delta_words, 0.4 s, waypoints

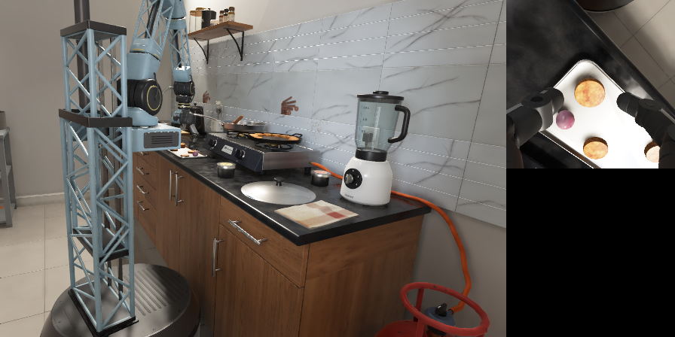R -334 266 1581, 1 100 -1, -96 1 28, 57, tips 0 -41 176, 30 124 157, 0 39 178, -30 124 158. Base. Camera 1157, 2 23 97, 100 -7 0

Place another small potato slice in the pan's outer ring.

R right 3 down 11 away 9 tipaway 0 open 1t500501500i500500500m500500500r500501499 B500500500
